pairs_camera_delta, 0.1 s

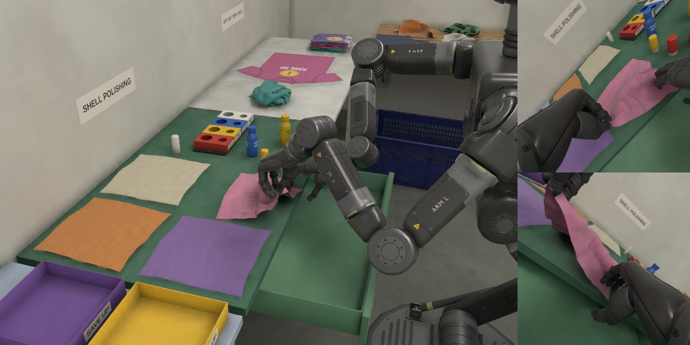R 120 57 1443, -32 77 55, -91 -42 6, 52, tips 15 14 125, 21 80 126, 4 82 126, -12 80 121, -28 81 109. L 47 43 1263, 0 86 51, 85 27 -46, 0, tips 15 -41 125, 22 -52 126, 2 -47 124, -13 -47 122, -28 -49 109. Base. Camera 1553, -1 -87 -50

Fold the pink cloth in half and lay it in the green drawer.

R: position x=+7 y=+2 z=-2 rotation rx=-0.1 ry=+0.0 rz=-0.2 grip=-1 thumb thumb_x=+0 thumb_y=+0 thumb_z=+0 index index_x=+0 index_y=+0 index_z=+0 middle middle_x=-1 middle_y=-3 middle_z=+0 ring ring_x=+0 ring_y=+0 ring_z=+0 little little_x=+0 little_y=-1 little_z=+0 | L: position x=+0 y=+0 z=+0 thumb thumb_x=+6 thumb_y=-41 thumb_z=-24 index index_x=-4 index_y=+27 index_z=-14 middle middle_x=+3 middle_y=+9 middle_z=-5 little little_x=+0 little_y=-1 little_z=+0 | base forward=+0 left=+0 turn_left=+0.0
